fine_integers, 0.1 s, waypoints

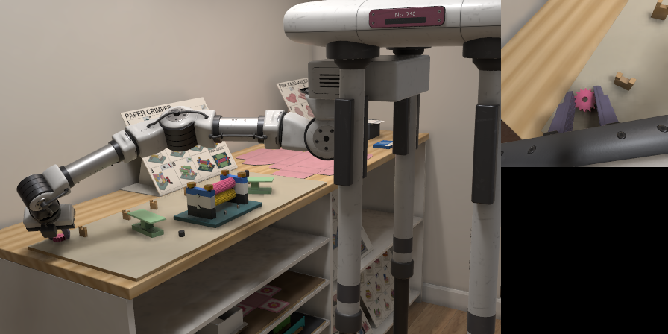R 842 334 885, 47 -54 -70, -75 -66 0, 29. Base. Camera -386 1198 1381, 57 -79 -23, -82 -57 -4
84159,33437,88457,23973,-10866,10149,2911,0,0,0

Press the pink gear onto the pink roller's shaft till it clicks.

84092,33249,90609,24007,-10849,10126,0,-9,-17,-2
